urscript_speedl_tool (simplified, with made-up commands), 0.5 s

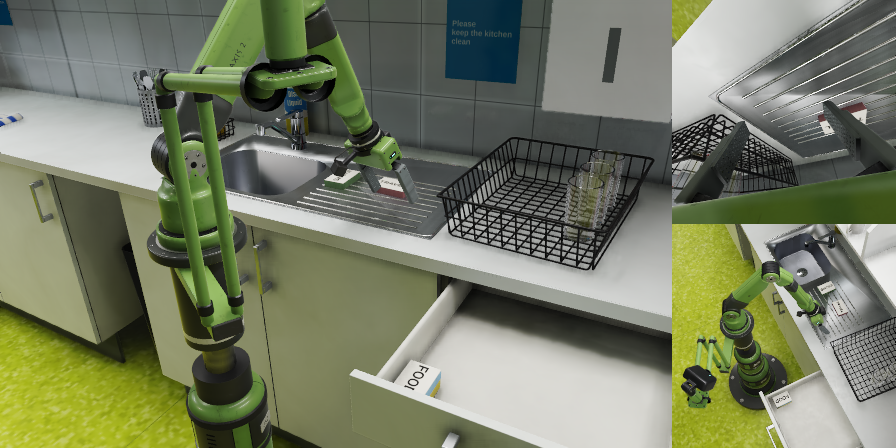R 91 516 1151, 37 90 23, -65 7 76, 100. Camera 1408, -3 45 89, 100 6 0

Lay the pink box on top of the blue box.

speedl(in_tool([-0.123, 0.150, 0.055, -0.26, -0.08, -0.31]), a=5)
rq_move(10)
